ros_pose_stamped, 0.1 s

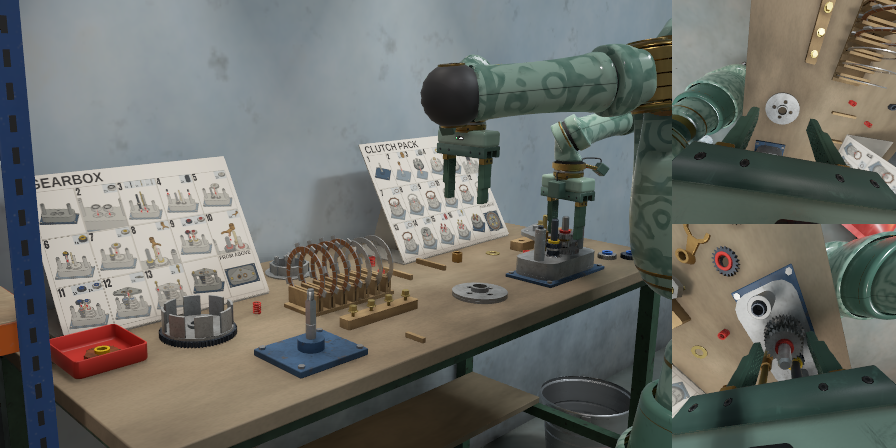R 369 -77 94, -1 0 -100, -98 18 1, 60. L 377 267 217, 1 0 -100, 100 -2 1, 67. Base. Camera -477 1364 466, 72 -65 -22, -67 -74 0
right_pose: {position: {x: 0.3689, y: -0.0773, z: 0.0938}, orientation: {x: 0.640, y: -0.769, z: -0.005, w: 0.003}}
right_gripper: {position: 0.0603}
left_pose: {position: {x: 0.3768, y: 0.2673, z: 0.2169}, orientation: {x: 0.713, y: 0.701, z: 0.003, w: 0.002}}
left_gripper: {position: 0.0673}
base: {forward: 0.0000, left: 0.0000, turn_left: 0.000}

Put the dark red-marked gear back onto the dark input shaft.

right_pose: {position: {x: 0.3685, y: -0.0765, z: 0.0980}, orientation: {x: 0.639, y: -0.769, z: -0.005, w: 0.003}}
left_pose: {position: {x: 0.3767, y: 0.2674, z: 0.2171}, orientation: {x: 0.713, y: 0.701, z: 0.003, w: 0.002}}
